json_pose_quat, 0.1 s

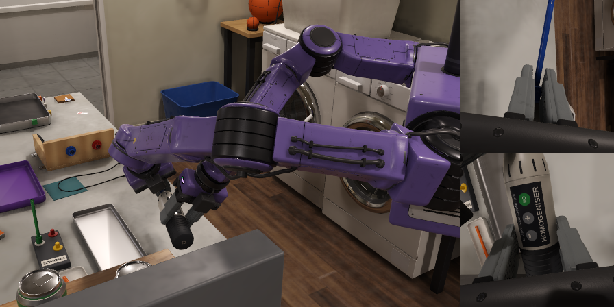R 547 161 96, 56 5 -83, -64 -61 -47, 45. L 623 79 110, 6 -62 -78, -73 -56 38, 13. Camera 130 1002 722, 30 -84 -45, -94 -34 1
{"right": {"position": [0.547, 0.161, 0.096], "rotation": [0.150, -0.861, 0.416, -0.252], "gripper": 0.045}, "left": {"position": [0.623, 0.079, 0.110], "rotation": [0.288, 0.869, -0.370, 0.159], "gripper": 0.013}}

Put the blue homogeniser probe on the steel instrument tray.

{"right": {"position": [0.547, 0.161, 0.097], "rotation": [0.150, -0.861, 0.415, -0.254], "gripper": 0.034}, "left": {"position": [0.625, 0.076, 0.111], "gripper": 0.000}}
